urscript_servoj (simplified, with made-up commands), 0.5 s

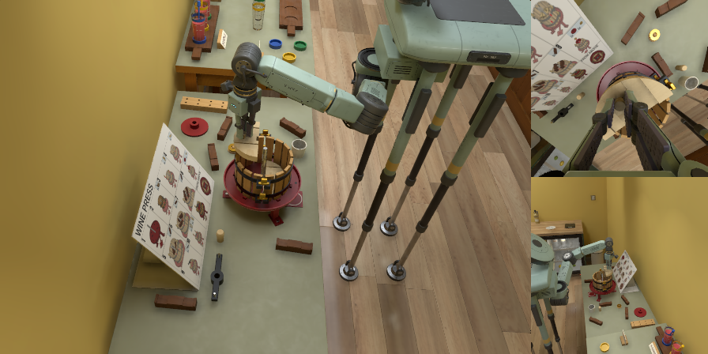R joints -80 110 72 83 71 109 31, 654 303 295, 1 0 -100, -65 -76 -1, 15. Torso joints 617. Base. Camera 623 1274 1180, -3 -67 -74, -100 -2 6
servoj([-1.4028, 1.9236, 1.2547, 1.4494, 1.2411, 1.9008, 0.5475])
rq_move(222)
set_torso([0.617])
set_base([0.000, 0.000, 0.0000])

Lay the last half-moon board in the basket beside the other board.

servoj([-1.4663, 1.8683, 1.2649, 1.5501, 1.2650, 1.8675, 0.5307])
rq_move(255)
